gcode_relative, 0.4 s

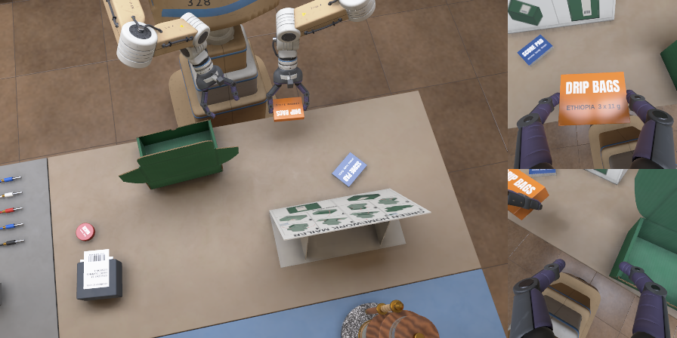R 358 -61 137, 52 24 -82, 42 -91 0, 84, tips 0 -50 146, 0 50 146. L 421 141 137, 56 -9 -82, -17 -98 -1, 94, tips 0 57 146, 0 -54 147. Base. Camera 1065 -168 1545, -31 10 -94, 26 96 1

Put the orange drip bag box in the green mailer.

T1 G91 G1 X0.4 Y-0.1 Z-0.2 A0.0 B0.0 C0.0 S84.0
T2 G91 G1 X0.3 Y-0.1 Z-0.2 A0.1 B0.0 C0.0 S78.5
M100 (base) -18.7 -44.5 -0.1
